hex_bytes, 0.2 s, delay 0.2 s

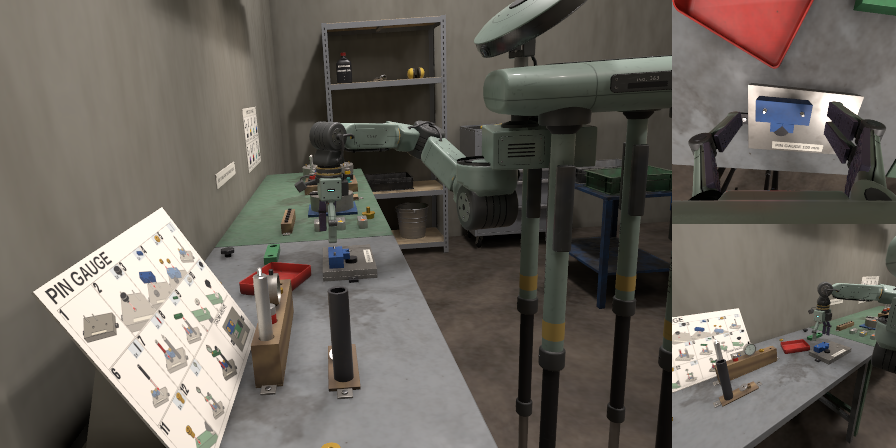R -37 341 1251, -5 100 1, -12 -2 99, 102. Base. Camera 446, -2 25 97, 100 7 0

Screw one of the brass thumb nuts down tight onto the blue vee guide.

AAC8368FF694A8F538848800800800
